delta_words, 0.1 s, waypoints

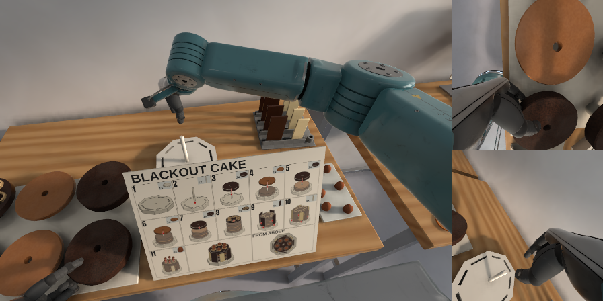R -128 397 430, 0 100 1, -50 -1 86, 17, tips 15 25 125, 15 70 126, 7 43 75. L -345 587 102, 55 27 79, 16 -96 22, 23, tips 15 -21 124, 15 -73 125, 6 -44 74. Base. Head -10 52. Camera 1485, 0 79 61, 100 0 0

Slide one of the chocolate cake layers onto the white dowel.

R down 1 tipaway 0 close 1t500501500i500500500m500500500 L left 1 up 1 near 1 tipaway 3 tipright 2 close 8t500495500i500506500m500500502 B500500500
